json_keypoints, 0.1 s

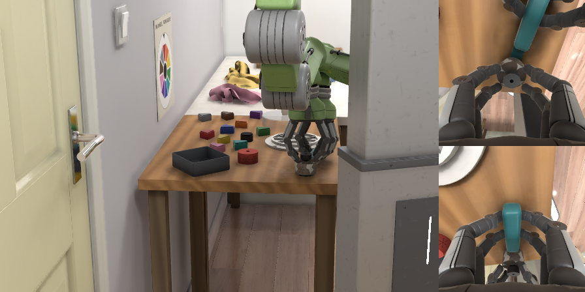R 482 -27 21, -17 11 -98, -55 -84 0, 20, tips 18 -17 146, 18 19 146, -18 19 145, -18 -18 145. L 384 37 53, 0 0 -100, -28 -96 1, 35, tips 19 26 147, 18 -26 147, -18 -25 147, -18 25 147. Base. Camera -1298 652 591, 94 -22 -28, -23 -97 -2
{"right": {"points": [502.4, -40.1, 138.3, 492.7, -9.9, 20.8, 470.5, -43.6, 20.9], "thumb": [18.5, -17.5, 145.8], "index": [18.4, 18.9, 145.6], "middle": [-18.4, 18.8, 145.5], "ring": [-18.4, -17.6, 145.4]}, "left": {"points": [384.3, 37.5, 173.2, 376.3, 10.3, 53.4, 391.8, 63.6, 53.1], "thumb": [18.7, 25.8, 146.9], "index": [18.4, -25.7, 146.7], "middle": [-18.4, -25.2, 146.7], "ring": [-18.4, 25.5, 146.8]}, "base": [0.0, 0.0, 0.000]}

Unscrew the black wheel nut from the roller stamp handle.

{"right": {"points": [502.8, -40.4, 139.0, 488.7, -16.1, 21.6, 474.6, -37.5, 21.7], "thumb": [18.4, 16.8, 126.0], "index": [18.4, -27.2, 116.6], "middle": [-18.4, -27.2, 113.5], "ring": [-18.4, 27.3, 113.5]}, "left": {"points": [384.1, 37.6, 172.7, 363.0, 16.0, 52.9, 404.0, 58.2, 52.5], "thumb": [18.7, 27.9, 146.8], "index": [18.4, -27.8, 146.6], "middle": [-18.4, -27.8, 146.7], "ring": [-18.4, 27.5, 146.7]}, "base": [0.1, 0.0, 0.000]}
